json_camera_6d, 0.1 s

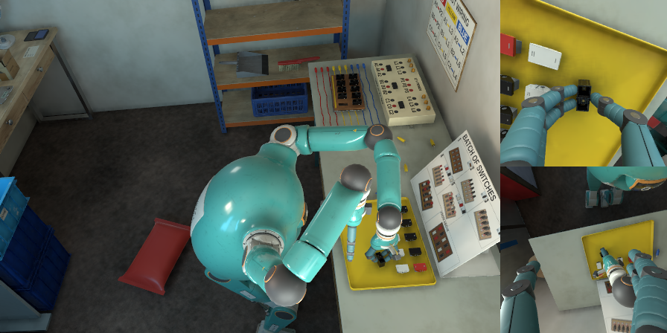R 280 185 1191, 12 66 74, 16 -75 64, 126, tips 0 -75 146, 12 74 147, -12 74 147. L 444 310 1456, 11 67 74, -96 27 -10, 18, tips 0 18 145, 12 -17 147, -12 -18 146. Base. Camera 2188, -12 -66 -74
{"right": {"position": [0.280, 0.185, 1.191], "rotation": [-0.979, -0.045, 0.198, 0.165, -0.747, 0.644], "gripper": 0.126, "thumb": [0.000, -0.075, 0.146], "index": [0.012, 0.074, 0.147], "middle": [-0.012, 0.074, 0.147]}, "left": {"position": [0.444, 0.310, 1.456], "rotation": [0.270, 0.695, -0.666, -0.957, 0.272, -0.103], "gripper": 0.018, "thumb": [0.000, 0.018, 0.145], "index": [0.012, -0.017, 0.147], "middle": [-0.012, -0.018, 0.146]}, "base": [0.000, 0.000, 0.000]}

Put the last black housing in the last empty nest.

{"right": {"position": [0.280, 0.185, 1.191], "rotation": [-0.979, -0.045, 0.198, 0.165, -0.747, 0.644], "gripper": 0.126, "thumb": [0.000, -0.075, 0.146], "index": [0.012, 0.074, 0.147], "middle": [-0.012, 0.074, 0.147]}, "left": {"position": [0.444, 0.310, 1.455], "rotation": [0.270, 0.695, -0.666, -0.957, 0.272, -0.103], "gripper": 0.002, "thumb": [0.000, 0.011, 0.143], "index": [0.012, -0.012, 0.145], "middle": [-0.012, -0.014, 0.145]}, "base": [0.000, 0.000, 0.000]}
